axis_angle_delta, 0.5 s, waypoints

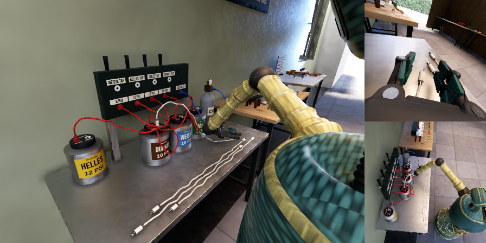R 683 -726 52, -39 -87 -31, -91 41 0, 56. Base. Camera 81 315 638, 69 -61 -39, -66 -75 0

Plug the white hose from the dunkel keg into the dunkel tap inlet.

position: 0.0 0.0 -2.2; rotation: 0.06 0.01 -1.00 0.8; gripper: 2.0
base: 0.0 0.0 0.0
